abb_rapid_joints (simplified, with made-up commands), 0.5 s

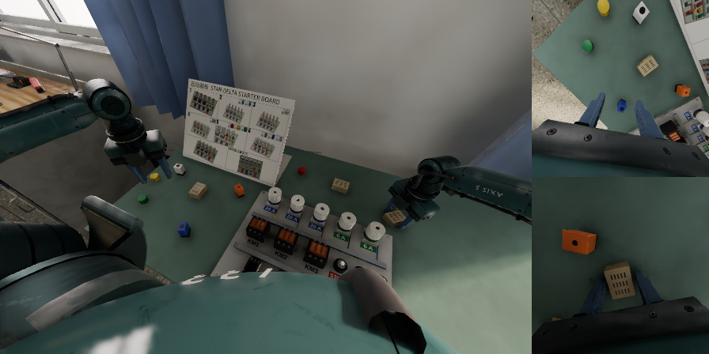R joints 83 25 -113 63 -83 64 87, 564 -195 19, 0 0 -100, -76 -65 0, 50. L joints 118 102 -118 121 85 -92 -119, 302 448 171, 2 -1 -100, 65 -76 2, 52. Torso joints 421. Base. Head 25 47. Camera 102 34 549, 62 29 -73, 42 -91 0
T_ROB_R: MoveAbsJ [83.4,25.0,-113.2,62.7,-83.3,64.0,86.8], v10, fine, tool0;
T_ROB_R: g_MoveTo 50.0;
T_ROB_L: MoveAbsJ [118.4,102.5,-117.8,121.4,85.3,-92.1,-119.0], v10, fine, tool0;
T_ROB_L: g_MoveTo 52.2;
Set_torso [421.0];
Set_base [0.0,0.0,0.0];
Set_head [24.9,47.0];

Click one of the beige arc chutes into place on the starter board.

T_ROB_R: MoveAbsJ [83.2,24.9,-113.2,62.5,-83.4,63.9,86.6], v10, fine, tool0;
T_ROB_R: g_MoveTo 11.8;
Set_base [0.0,0.1,0.0];
